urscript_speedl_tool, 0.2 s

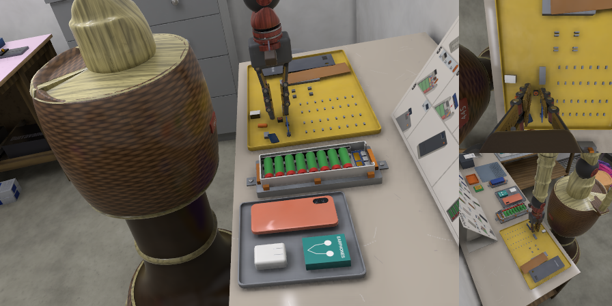R 21 514 877, 0 100 0, 100 0 1, 21. Camera 1314, -11 58 81, 98 19 0

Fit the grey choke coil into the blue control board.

speedl(in_tool([-0.002, 0.006, 0.038, 0.00, 0.00, -0.04]), a=5)
rq_move(214)
